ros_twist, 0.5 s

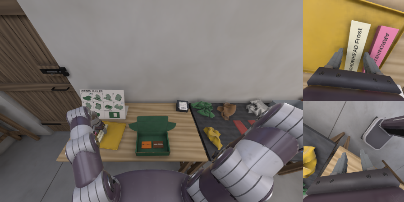R 193 -382 149, -1 1 -100, -71 70 1, 40. L 495 435 31, -1 0 -100, 10 99 0, 62. Base. Camera 25 -1 848, 73 -1 -69, -1 -100 0

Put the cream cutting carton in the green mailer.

right_twist: {linear: {x: 0.000, y: 0.000, z: 0.000}, angular: {x: 0.00, y: 0.00, z: 0.00}}
right_gripper: {position: 0.040}
left_twist: {linear: {x: 0.000, y: 0.000, z: -0.016}, angular: {x: 0.00, y: 0.00, z: 0.00}}
left_gripper: {position: 0.062}
cmd_vel: {linear: {x: 0.000, y: 0.000}, angular: {z: 0.000}}
